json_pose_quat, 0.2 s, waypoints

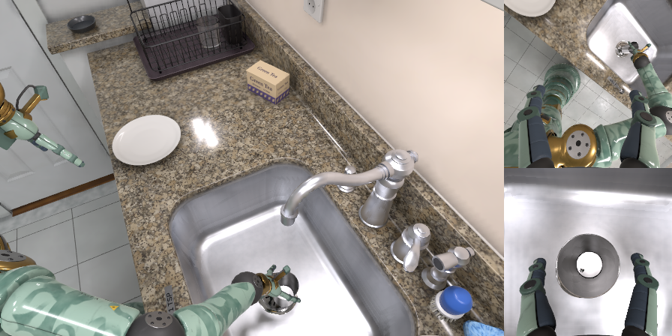R 307 -562 101, 48 -35 -81, -59 -81 0, 83, tips 0 -50 96, 0 50 97. L 240 -196 538, 19 -17 -97, -16 -98 14, 83, tips 0 50 96, 0 -49 97. Camera 42 -625 913, 56 26 -78, 35 -93 -6
{"right": {"position": [0.307, -0.562, 0.101], "rotation": [0.097, 0.904, -0.293, 0.296], "gripper": 0.083, "thumb": [0.000, -0.050, 0.096], "index": [0.000, 0.050, 0.097]}, "left": {"position": [0.240, -0.196, 0.538], "rotation": [0.079, 0.989, -0.071, 0.102], "gripper": 0.083, "thumb": [0.000, 0.050, 0.096], "index": [0.000, -0.049, 0.097]}}

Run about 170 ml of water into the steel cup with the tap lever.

{"right": {"position": [0.308, -0.561, 0.107]}}
